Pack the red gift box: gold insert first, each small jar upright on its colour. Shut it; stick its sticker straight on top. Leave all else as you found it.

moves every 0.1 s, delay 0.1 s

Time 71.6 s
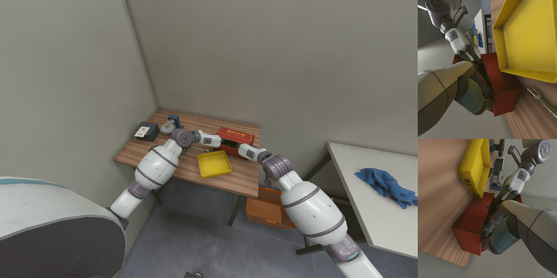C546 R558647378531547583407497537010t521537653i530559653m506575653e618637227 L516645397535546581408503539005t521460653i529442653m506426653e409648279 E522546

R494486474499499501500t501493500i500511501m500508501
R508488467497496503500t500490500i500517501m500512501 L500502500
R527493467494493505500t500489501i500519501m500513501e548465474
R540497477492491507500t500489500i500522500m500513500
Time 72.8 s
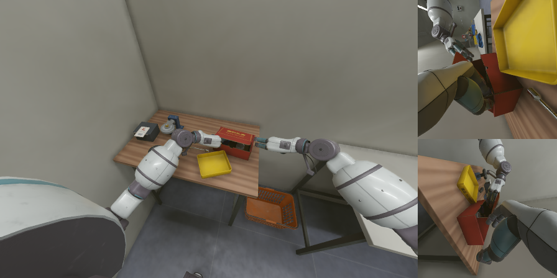C546 R580637375495571570402482511086t521504653i530608654m506612654e646605232 L516645397535546581408502538005t521460653i529442653m506427653e409648279 E522546

R488489553490489508500i500508500
R482493550489489509500t500497500m500503500
R475500545488489509500t500501500m500499500
R469504540488489509500t500502500e455487565
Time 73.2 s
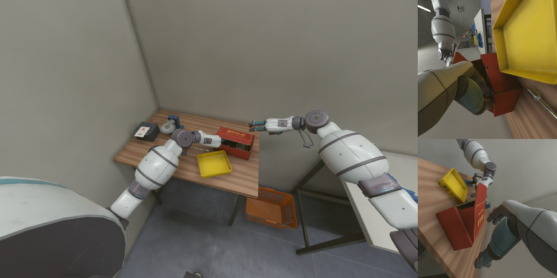C546 R574632398472579554405468497107t521493653i530620654m506622654e628603268 L516645396535546581408502538005t521460653i529442653m506427653e409648279 E522546

R464510534489489509500t500502500m500498500e450485561
R462513530489489509500e445484558
R464514523490490507500e445483551
R467516518491492505500e447483544
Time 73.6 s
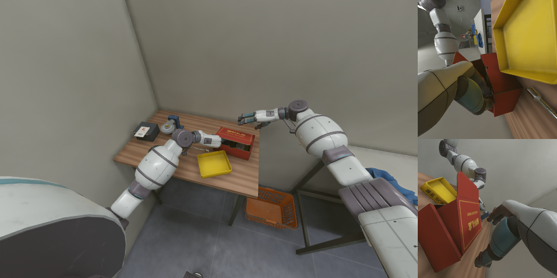C546 R560635410454581538411455489104t521495653i530620654m506621654e612598287 L516645397535546581408502538005t521460653i529442653m506427653e409648279 E522546

R470515514493493505500e447479539
R472517508494495504500e452482531
R476518503496497502500
R485513501498499500500
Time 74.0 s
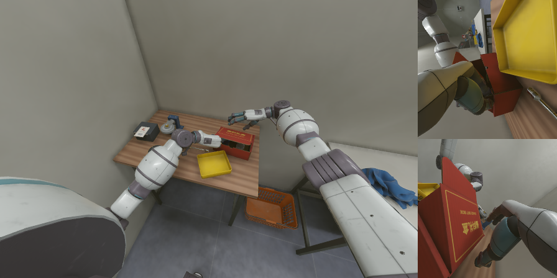C546 R545642415443579523418446484104t521496653i530620654m506620654e587589305 L516645396535546581408503539005t521460653i529442653m506427653e409648278 E522546

R494507500
R500502500499500499500
hold
hold
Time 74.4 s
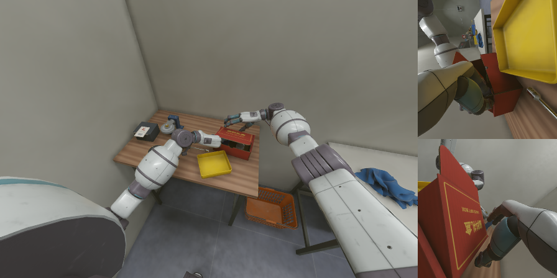C546 R542645415443580521418446484104t521496653i530620654m506620654e584589306 L516645397535546581408503539005t521460653i529442653m506427653e409648279 E522546

R500501500500500500500
Lt503493499i500506498
R500501499 L500500500t501498499i500502499
R499501497 Lt500501500i500499500
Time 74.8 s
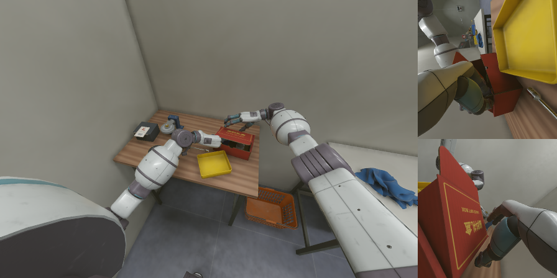C546 R542645415443580521418446484104t521496653i530620654m506620654e584589306 L516645396535547581408503539006t521461653i529442653m506427653e409648279 E522546

R498501496 L499500499m500499500
R498501496 Li500498501m500498500
R498500497 L499499499t501500500i500497501
R498501498 L498498496t501502499i500491502m500496500
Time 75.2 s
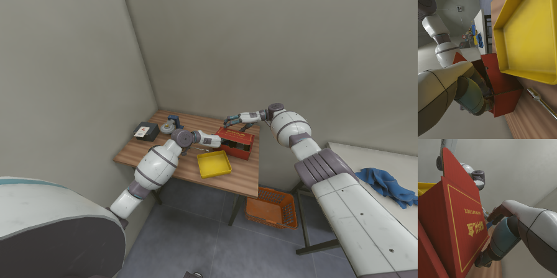C546 R541645413444580521417446484104t521496653i530620654m506620654e588592303 L516645396535547581408503539009t521463653i529442653m506425653e409648278 E522546

L494492486t501506500i500487501m500493501
R500500499 L490486474499499500500t501508500i500481501m500492501e489501481
L491481465496495498500t500505501i501483501m500495501e495507471
L495481461493490495500t500501500i501487500e507513465
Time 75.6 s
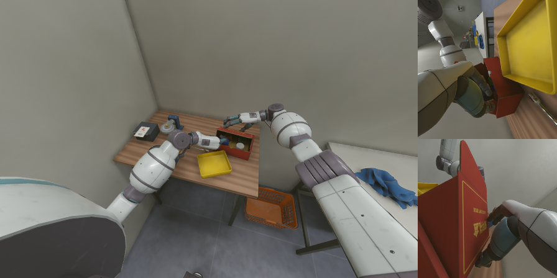C546 R541645413443580521418446484104t521495653i530620654m506620654e588593303 L513640387534548581407504536028t522470653i529425655m506417654e406649271 E522546

L500483464490487494500t500497500m500501500e519517463
L502484469489486493500t500496500e529518465
Ri500499501 L504483474489486493500e537517468
L505486475489486493500t500498500
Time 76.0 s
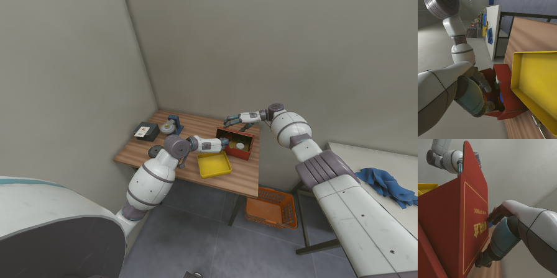C546 R541645413443580521418445484105t521495653i530621654m506620654e588593303 L512635375525556579403516519028t521467653i530419655m506418654e412654261 E522546

R499501500 L507482478489485493500
L508481481489485493500e537510486
R500501500 L510479486489486494500e530506500
L512478492489486494500e526503510
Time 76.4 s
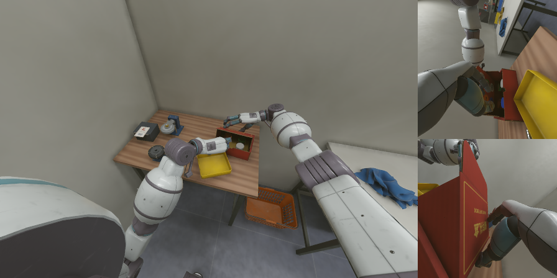C546 R541645413443580521418445485105t521495653i529621655m506620654e588593303 L515627365514568572404528493027t522466653i530419655m506418654e431660251 E522546

Ri501499500 L514478496489486493500e529502516
Ri501499500 L514481499489485493500e528501519
L513485500489486493500e525500519
L511486502489486493500e522498520
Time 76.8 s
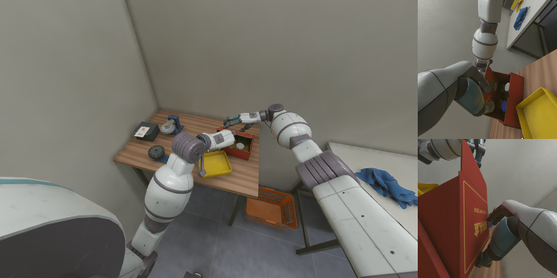C546 R541645412443580521418445485105t521495653i530621655m506620654e588593302 L520619363508577563411534469027t522466653i530419655m506418654e442661258 E522546

L509490502489486493500e520497518
Ri500499500 L508492502489486493500e517497518
L506494502489486494500e515497518
L506495502489486494500e513496518
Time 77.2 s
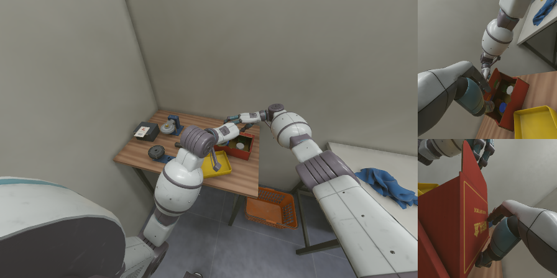C546 R541645413443580521418445485105t521495653i530620655m506620654e588593303 L523616364505585553422536449027t522466653i530419655m506418654e448660264 E522546

Ri501499500 L505496502489486493500e512496518
L505497502489486493500e510495518
Ri501499500 L504498503489486493500e509495518
L505497503489486493500e509494519
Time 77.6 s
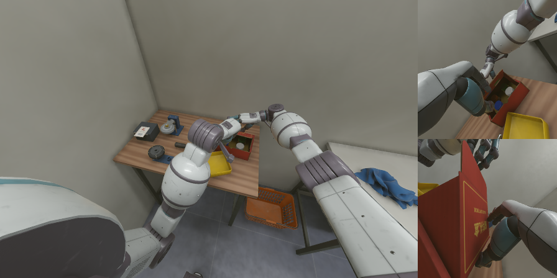C546 R541645412443580521418445485105t521495653i530621654m506620654e588593303 L525615364504592539438533429027t522466653i530419655m506418654e453658271 E522546

L504498502489486494500e508494519
L504498502489486494500e507493520
L503498502491488495500e501493520
Ri500499501 L503499502493491496500e496493519
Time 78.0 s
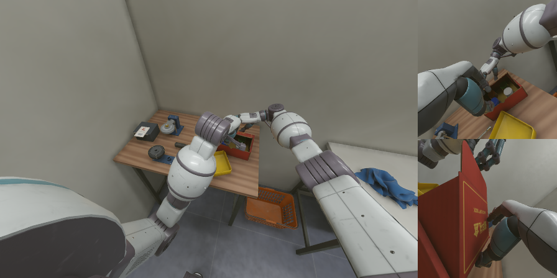C546 R541645413443580521418445485104t521495653i530620654m506620654e588593303 L527615364507597524458525413027t522466653i530419655m506418654e456655281 E522546

L501500502496495497500e491495516
L500500501498498499500e490496512
Ri500499500 L500500500499499500500e493498506
L500498500
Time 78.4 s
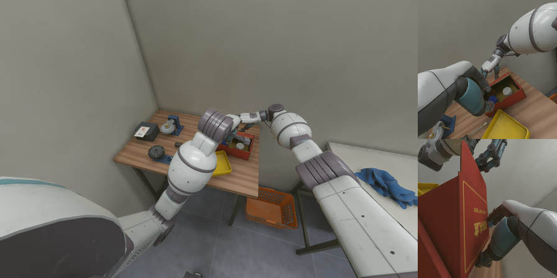C546 R541645412443580521418445484104t521495653i530620655m506620654e588593303 L528614364508597521463522410027t522466653i530419655m506418654e453653286 E522546

hold
hold
Ri500499500
L500500500501500499500t500498500i500502500m500501500
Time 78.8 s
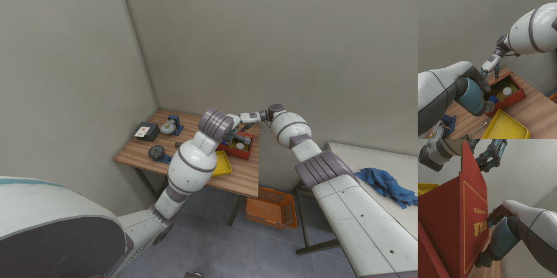C546 R541645413443580521418445485104t521495653i530620655m506620654e588593303 L528615365508598521463522410027t522466653i530419655m506418654e453653286 E522546

L501500500504500498500t500495500i500505500m500504500e484500501
R499501500 L502500500508500497500i500505500e470500502
L503499501512500495500t500496500i500505500m500504500
R498501499 L503499501515500494500t500496500i500505500m500504500
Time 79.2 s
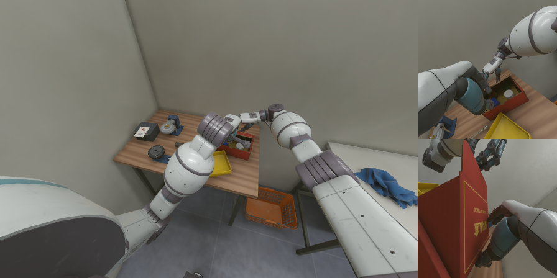C546 R541645412443580521418445485104t521495653i529620655m506620654e588593302 L529614365512595530465533412017t522461653i530424655m506422654e444654285 E522546

Ri501500500 L504500500516500493500t500496500i500505500m500504500e477507474
R499501499500499500500 L505500500516500493500t500496500i500506500m500504500e477507472
R498501500 L505500500516500493500t499496500i500506500m500505500e480506471
R498501500 L504500501515500494500t499496500i500506500m500504500
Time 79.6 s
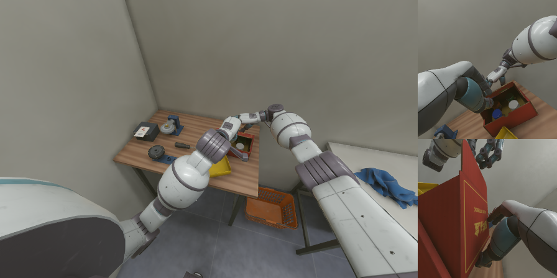C546 R540645412443579520418445484104t521495653i530620655m506620654e587593303 L531613366520584550469554422007t522457653i530431655m506427654e436657274 E522546

L503501500513500495500t500496500i500505500m500505500
R499502499 L503501501511500495500t500495500m500505500
R499501500 L504505503t500495500m500505500
L503510505t500495500m500504500
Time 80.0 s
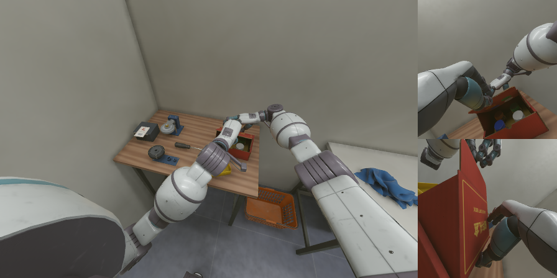C546 R540646412443579520418445484105t521495653i530620654m506620654e587593303 L532613367524575562472566430000t521452653i530435655m506433654e432658267 E522546

L502512505t501492498i500506498m500502499
Rt501500500 L501515503t502481492i499514494m500506497
R500500500 L500519500t502482493i499513495
R500499500500501501500 L499526499e491501483
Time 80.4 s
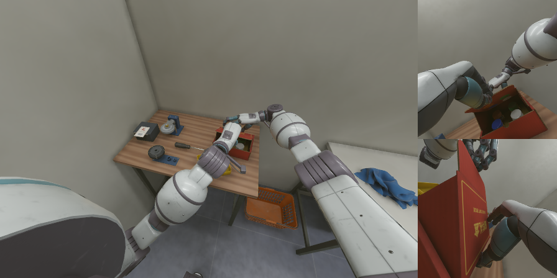C546 R540646412443580520418445484105t519495653i530620655m506620654e587593303 L533618368525574562473567431000t521449653i530437654m506438653e431658264 E522546

R500500501t504502500 L499529499t502491497i500505498m500500501e490501482
Rt506503501 L500531500t501499499i501500499m500496502e492502482
R499501500499500500500t508505502 L501531502t501496499i500506499m500496503e495502484
Rt510507502 L502531506500499500500e499502486
